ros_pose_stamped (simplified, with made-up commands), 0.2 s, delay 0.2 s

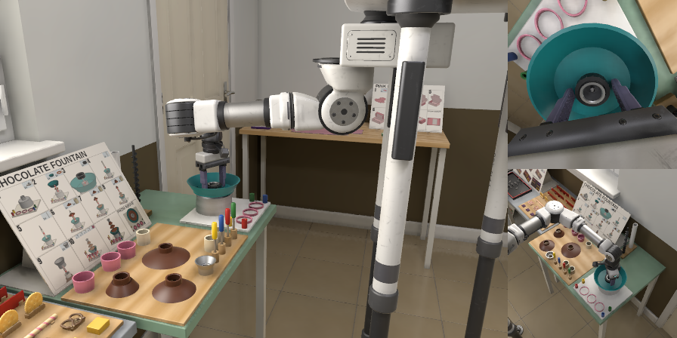R 668 -300 98, -1 0 -100, 49 87 0, 67. Base. Camera 176 947 562, 26 -92 -29, -96 -27 0
pose: {position: {x: 0.6676, y: -0.3004, z: 0.0983}, orientation: {x: -0.251, y: -0.968, z: -0.001, w: 0.003}}
gripper: {position: 0.0672}
base: {forward: 0.0000, left: 0.0000, turn_left: 0.000}

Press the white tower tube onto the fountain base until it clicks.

pose: {position: {x: 0.6689, y: -0.2990, z: 0.1155}, orientation: {x: -0.251, y: -0.968, z: 0.000, w: 0.001}}
